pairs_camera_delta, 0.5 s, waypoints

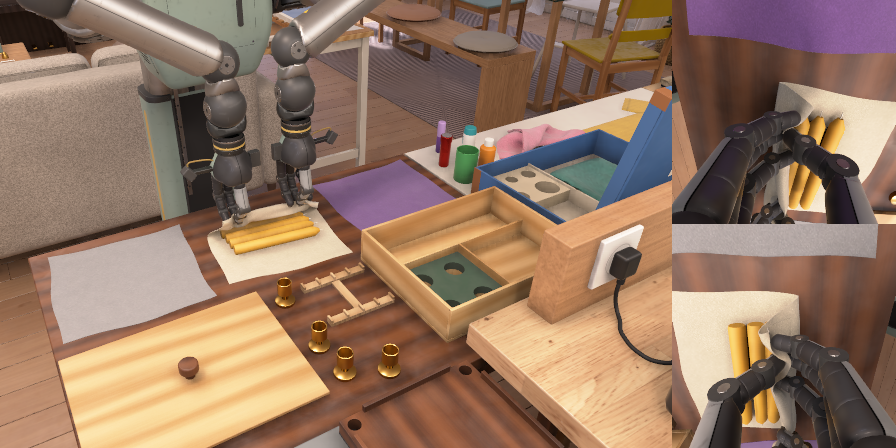R -199 -18 1212, 0 83 56, -51 -48 71, 0, tips 0 -8 144, 23 -3 143, 0 8 148, -23 -7 144. L -80 -58 1268, -1 84 55, 51 47 -72, 0, tips 0 8 145, 23 7 143, 0 -8 149, -23 8 143. Base. Camera 1505, 0 -84 -55

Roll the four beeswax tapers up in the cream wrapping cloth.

R: position x=+0 y=+0 z=+0 rotation rx=-0.1 ry=+0.5 rz=+0.4 thumb thumb_x=+0 thumb_y=+13 thumb_z=-7 index index_x=+0 index_y=+1 index_z=+0 middle middle_x=+0 middle_y=-14 middle_z=-6 ring ring_x=+0 ring_y=-1 ring_z=-1 | L: position x=-1 y=+0 z=+0 thumb thumb_x=+0 thumb_y=-16 thumb_z=-9 index index_x=+0 index_y=+0 index_z=+0 middle middle_x=+0 middle_y=+15 middle_z=-6 ring ring_x=+0 ring_y=+0 ring_z=+0 | base forward=+0 left=+0 turn_left=+0.0
